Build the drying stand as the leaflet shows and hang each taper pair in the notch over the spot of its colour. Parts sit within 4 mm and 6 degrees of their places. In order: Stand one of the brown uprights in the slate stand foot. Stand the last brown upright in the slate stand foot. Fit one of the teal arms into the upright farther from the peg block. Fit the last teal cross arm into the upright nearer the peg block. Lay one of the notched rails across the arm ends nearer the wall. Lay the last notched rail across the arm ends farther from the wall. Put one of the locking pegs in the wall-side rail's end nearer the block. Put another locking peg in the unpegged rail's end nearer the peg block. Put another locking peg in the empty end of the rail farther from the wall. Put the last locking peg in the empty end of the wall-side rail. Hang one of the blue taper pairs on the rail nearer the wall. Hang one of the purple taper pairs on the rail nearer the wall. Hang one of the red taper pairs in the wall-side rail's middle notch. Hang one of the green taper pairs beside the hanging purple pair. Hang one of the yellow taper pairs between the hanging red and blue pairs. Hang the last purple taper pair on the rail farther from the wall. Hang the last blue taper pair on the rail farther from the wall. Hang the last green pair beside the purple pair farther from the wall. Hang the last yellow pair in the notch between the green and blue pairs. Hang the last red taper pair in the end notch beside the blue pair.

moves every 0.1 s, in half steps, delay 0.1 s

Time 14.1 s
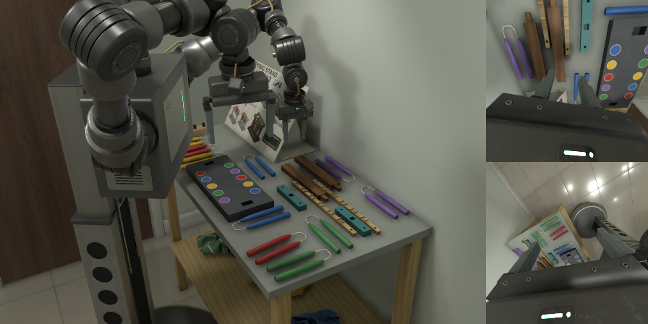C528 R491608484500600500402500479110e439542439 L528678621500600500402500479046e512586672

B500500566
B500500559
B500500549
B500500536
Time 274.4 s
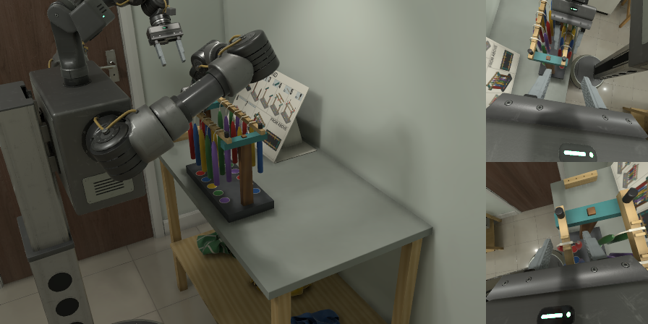C528 R449655631473578557590499544058e497583540 L433622658528579445410502457058e350583696

R510464476
R509452481
R500428494e485450477
R490408507e471438486
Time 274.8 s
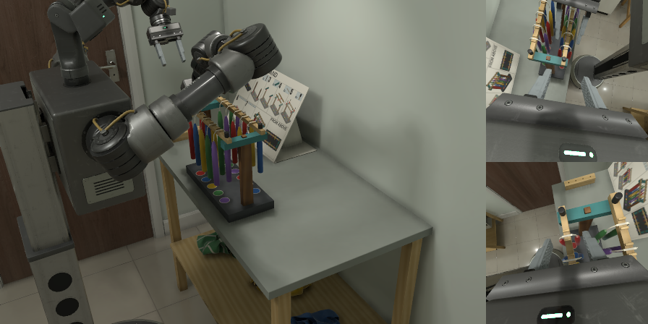C528 R450645627473578557590500544058e498578534 L433621657528579445410502457058e350583696

R487404519
R488416522500498500532
R494436521500500500500
R498460513
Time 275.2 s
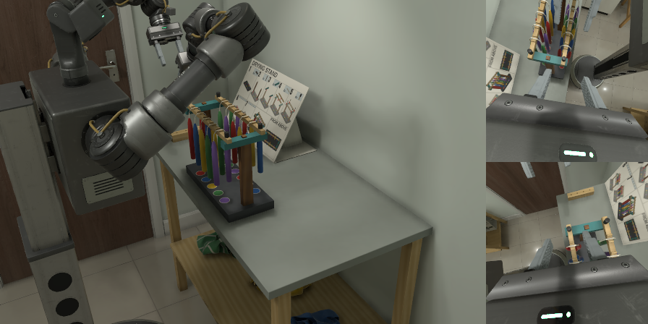C528 R448626631472578557590499545064e492566533 L433622657528579445410502457058e350583696

R500476506
R499486502
hold
R500498500
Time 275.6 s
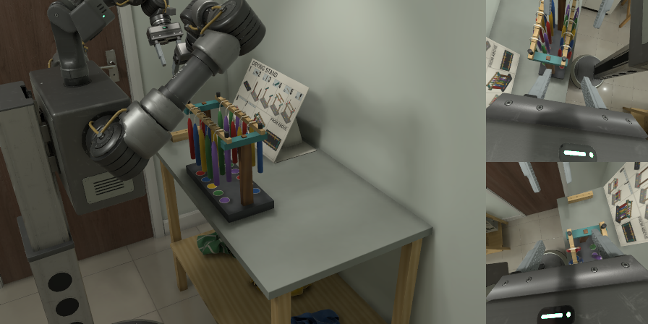C528 R448621632473578557590500544090e489563533 L433621657528579445410502457058e350583696

hold
hold
hold
hold
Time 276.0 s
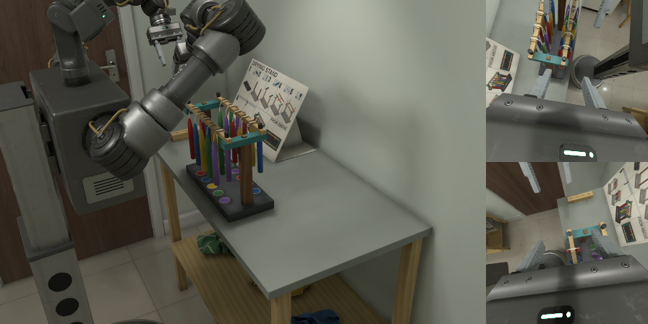C528 R448621632473578557590499544090e489563533 L433622657528579445410502457058e350583696

R500500500
hold
hold
hold
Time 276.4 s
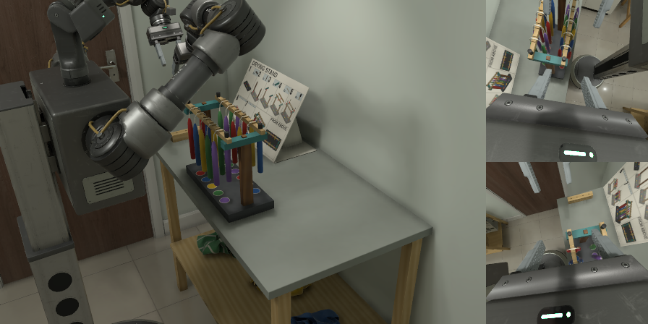C528 R448621633473578557590499544090e489563533 L433621657528579445410502457058e350583696

done
